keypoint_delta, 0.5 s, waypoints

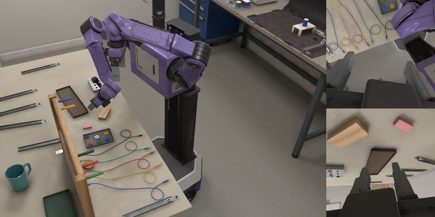R -352 1054 1303, -53 76 37, -56 1 -83, 42. L -183 753 1155, 0 100 0, 11 0 99, 94. Base. Camera 1169, 0 64 77, 100 0 0

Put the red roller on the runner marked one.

R539507433464518418529518426 L500500500 B500500500
